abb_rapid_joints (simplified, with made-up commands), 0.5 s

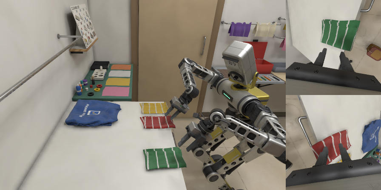R joints 117 6 -107 96 81 -78 8, 492 24 866, 57 -7 -82, 81 -10 57, 35. L joints 102 71 -84 108 81 -75 -59, 510 325 903, 56 -7 -82, -81 11 -57, 43. Torso joints 217. Base. Camera 820 928 1526, -15 -87 -48, -99 16 2
T_ROB_R: MoveAbsJ [117.4,6.4,-106.9,95.9,80.7,-77.5,8.0], v10, fine, tool0;
T_ROB_R: g_MoveTo 35.5;
T_ROB_L: MoveAbsJ [102.1,70.9,-84.2,108.0,81.5,-75.3,-59.3], v10, fine, tool0;
T_ROB_L: g_MoveTo 43.3;
Set_torso [216.8];
Set_base [0.0,0.0,0.0];

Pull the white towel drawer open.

T_ROB_R: MoveAbsJ [117.2,6.3,-106.9,95.7,80.7,-77.5,7.8], v300, fine, tool0;
T_ROB_L: MoveAbsJ [102.0,70.8,-84.2,107.8,81.5,-75.2,-59.4], v300, fine, tool0;
Set_base [-118.1,0.0,0.0];
